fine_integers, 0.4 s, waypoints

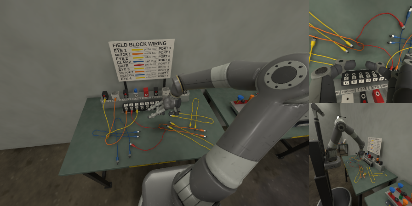R 503 -4 164, 6 18 -98, 1 98 18, 24, tips 0 -25 158, 30 123 159, 0 23 160, -30 123 159. Base. Head -8 47. Camera 20 146 815, 67 -9 -73, -14 -99 0
50338,-443,16425,208,30729,2747,2429,0,-2466,15792,3034,12274,15881,0,2293,15985,-3034,12270,15885,0,0,0,-1379,8216

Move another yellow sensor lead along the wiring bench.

46814,-6829,14558,8176,29233,2203,2398,0,-2451,15797,3034,12532,15630,0,2321,16020,-3034,12529,15632,13,0,-4,-1376,8217
